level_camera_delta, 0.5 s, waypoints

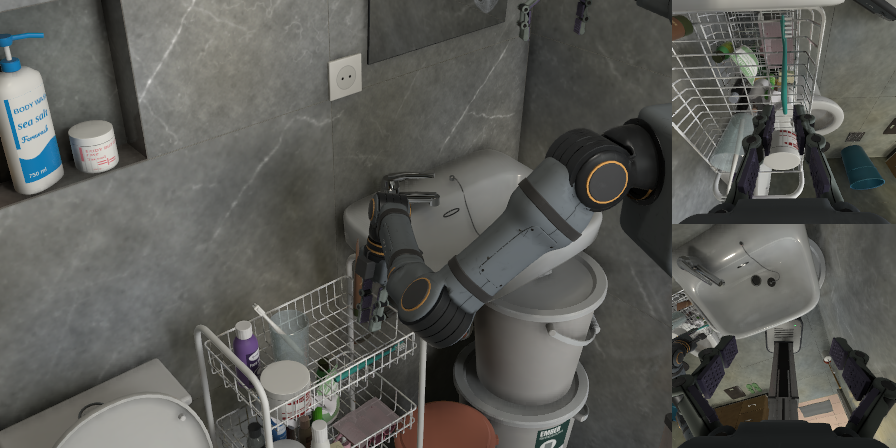R 414 558 1576, 0 100 0, 97 0 23, 106. L 36 1000 1250, -17 98 -14, 60 -1 -80, 23. Camera 1874, -2 53 85, 100 3 0

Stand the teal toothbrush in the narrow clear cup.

R500500500 L524592516509501483500
